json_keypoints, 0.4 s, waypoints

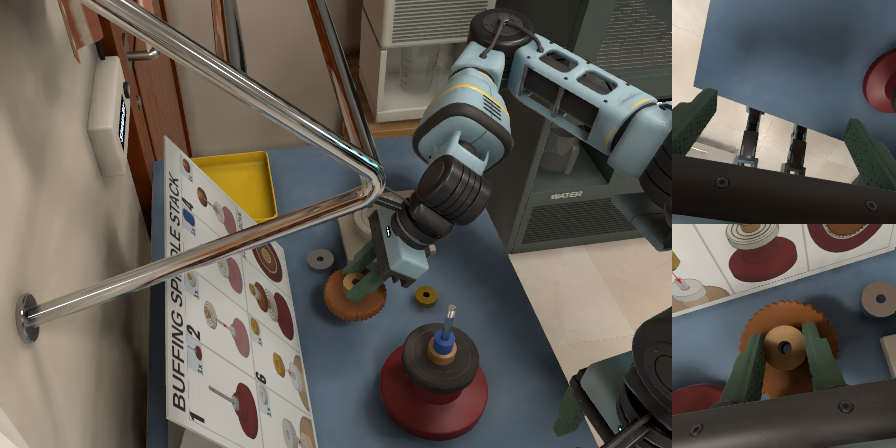R 491 -358 91, 56 -14 -82, -23 -97 1, 33. L 428 57 276, 0 0 -100, 0 -100 0, 110. Base. Camera 730 188 828, -25 -65 -72, -94 34 2
{"right": {"points": [424.1, -340.5, 189.4, 497.0, -332.1, 90.9, 484.7, -383.3, 91.5]}, "left": {"points": [427.9, 57.3, 396.3, 428.0, -7.8, 276.3, 428.0, 122.2, 276.3]}, "base": [0.0, 0.0, 0.000]}

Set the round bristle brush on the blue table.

{"right": {"points": [417.1, -350.3, 139.4, 486.1, -355.2, 40.8, 482.2, -374.8, 41.1]}, "left": {"points": [428.3, 57.5, 396.1, 428.4, -7.5, 276.1, 428.3, 122.5, 276.1]}, "base": [-0.7, -0.1, 0.000]}
